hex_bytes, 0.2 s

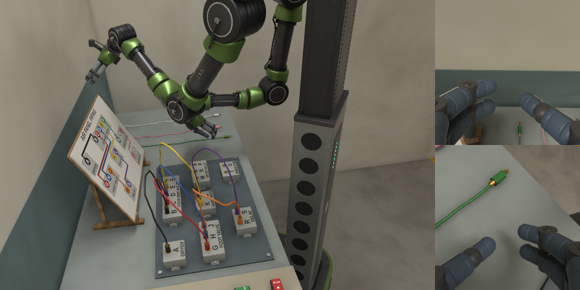R -77 751 1256, 53 82 22, 77 -35 -54, 23, tips 0 -21 146, 12 19 146, -12 19 147. L -516 451 1235, -71 70 -12, -10 7 99, 22, tips 0 20 145, 12 -19 147, -12 -19 147. Base. Camera 822, -3 54 84, 100 6 0

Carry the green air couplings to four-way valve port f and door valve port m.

8C281B8877998AA886D1F8008008008008008008008008006DD98496982087E8E5D24800800800800800800800800800800800800
